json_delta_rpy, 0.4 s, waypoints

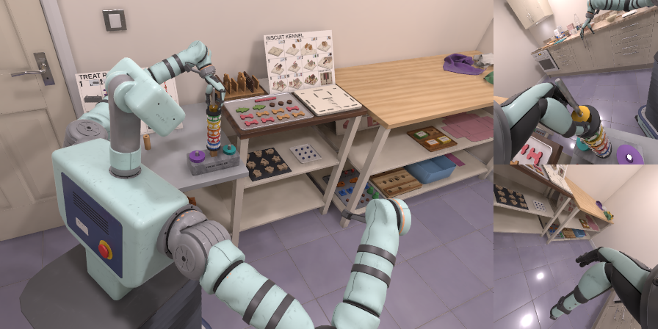R 430 -499 268, 0 0 -100, 100 0 0, 81, tips 13 -10 103, 18 89 104, 3 90 105. L 581 205 292, -34 -13 -93, -29 96 -3, 16, tips 13 -19 104, 13 -59 105, 5 -37 57. Base. Camera -212 -526 942, 62 43 -65, 62 -78 8

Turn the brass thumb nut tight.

{"right": {"position": {"x": 0.1, "y": 0.0, "z": 0.0}, "rotation": {"roll": 0.0, "pitch": -0.1, "yaw": 0.0}, "thumb": {"thumb_x": -0.1, "thumb_y": 0.1, "thumb_z": 0.0}, "index": {"index_x": 0.0, "index_y": -0.1, "index_z": 0.0}}, "left": {"position": {"x": 1.2, "y": -0.3, "z": -0.2}, "rotation": {"roll": 0.2, "pitch": 0.1, "yaw": 14.8}, "grip": 0.21, "thumb": {"thumb_x": -0.6, "thumb_y": 1.7, "thumb_z": 0.0}, "index": {"index_x": -0.2, "index_y": -1.0, "index_z": 0.0}, "middle": {"middle_x": 0.0, "middle_y": 0.5, "middle_z": 0.1}}, "base": {"forward": -0.4, "left": 0.2, "turn_left": 0.0}}
